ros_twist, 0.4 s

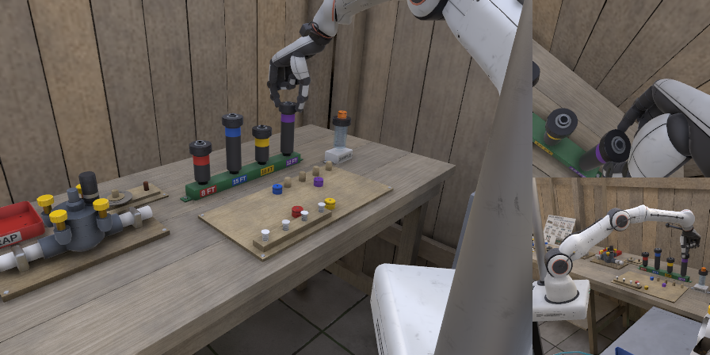R 802 362 968, 1 0 -100, 57 82 1, 35, tips 20 26 177, 22 103 178, 9 63 99, -14 59 88, -30 57 79. Base. Camera -270 280 1218, 90 12 -41, 13 -99 1

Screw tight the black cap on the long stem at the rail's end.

twist: {linear: {x: 0.000, y: 0.000, z: 0.000}, angular: {x: 0.00, y: 0.00, z: 0.00}}
gripper: {position: 0.018}
thumb: {thumb_x: -0.058, thumb_y: 0.034, thumb_z: -0.001}
index: {index_x: 0.056, index_y: -0.031, index_z: -0.001}
middle: {middle_x: 0.000, middle_y: 0.000, middle_z: 0.000}
ring: {ring_x: 0.000, ring_y: 0.000, ring_z: 0.000}
little: {little_x: 0.000, little_y: 0.000, little_z: 0.000}
cmd_vel: {linear: {x: 0.000, y: 0.000}, angular: {z: 0.000}}
